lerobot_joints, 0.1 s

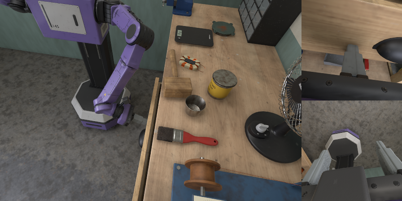R joints 140 43 60 97 88 114 -171, 480 -201 1028, 0 0 -100, 0 -100 0, 94. L joints 107 39 30 96 -79 -118 11, 483 475 744, 1 92 -40, 100 -1 0, 0. Torso joints 621. Camera 886 530 1476, -59 -5 -81, -15 99 5
{"right_j1.pos": 139.6, "right_j2.pos": 42.5, "right_j3.pos": 60.2, "right_j4.pos": 97.1, "right_j5.pos": 87.5, "right_j6.pos": 113.7, "right_j7.pos": -171.4, "right_grip.pos": 100, "left_j1.pos": 106.6, "left_j2.pos": 38.9, "left_j3.pos": 29.6, "left_j4.pos": 95.8, "left_j5.pos": -79.4, "left_j6.pos": -117.8, "left_j7.pos": 11.4, "left_grip.pos": 0, "t1.pos": 620.6}

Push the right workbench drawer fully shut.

{"right_j1.pos": 139.6, "right_j2.pos": 42.4, "right_j3.pos": 60.2, "right_j4.pos": 97.1, "right_j5.pos": 87.5, "right_j6.pos": 113.7, "right_j7.pos": -171.4, "right_grip.pos": 100, "left_j1.pos": 106.8, "left_j2.pos": 45.3, "left_j3.pos": 27.4, "left_j4.pos": 93.1, "left_j5.pos": -88.8, "left_j6.pos": -113.3, "left_j7.pos": 4.8, "left_grip.pos": 0, "t1.pos": 620.1}
